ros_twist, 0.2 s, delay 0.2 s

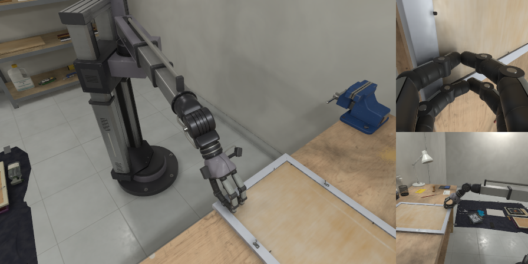R 611 -809 30, 47 -48 -74, 53 -52 67, 0, tips 18 -7 146, 18 5 146, -18 12 148, -18 2 141. Camera 561 -1207 635, -10 75 -66, 99 13 0

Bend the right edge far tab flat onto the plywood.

twist: {linear: {x: 0.023, y: -0.026, z: -0.003}, angular: {x: 0.04, y: 0.01, z: 0.02}}
gripper: {position: 0.000}
thumb: {thumb_x: 0.000, thumb_y: -0.002, thumb_z: -0.005}
index: {index_x: 0.000, index_y: 0.000, index_z: 0.000}
middle: {middle_x: 0.000, middle_y: 0.000, middle_z: 0.000}
ring: {ring_x: 0.000, ring_y: 0.000, ring_z: 0.000}
